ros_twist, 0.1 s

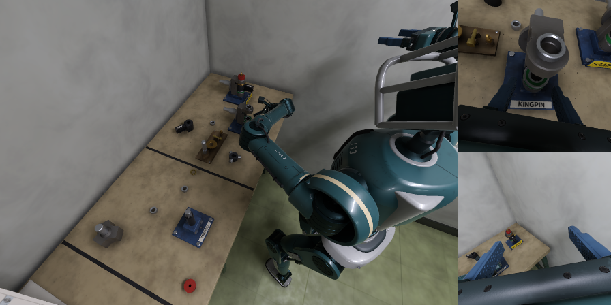R 317 -360 488, 95 -6 -29, -7 -100 -2, 110. L 591 -13 75, 65 27 -71, 38 -93 0, 60. Base. Camera 36 536 819, 49 -35 -80, -58 -81 0

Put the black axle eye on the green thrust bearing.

right_twist: {linear: {x: 0.000, y: 0.000, z: 0.000}, angular: {x: 0.00, y: 0.00, z: 0.00}}
right_gripper: {position: 0.110}
left_twist: {linear: {x: -0.104, y: 0.066, z: 0.026}, angular: {x: -0.06, y: 0.24, z: -0.59}}
left_gripper: {position: 0.060}
cmd_vel: {linear: {x: 0.000, y: 0.000}, angular: {z: 0.00}}
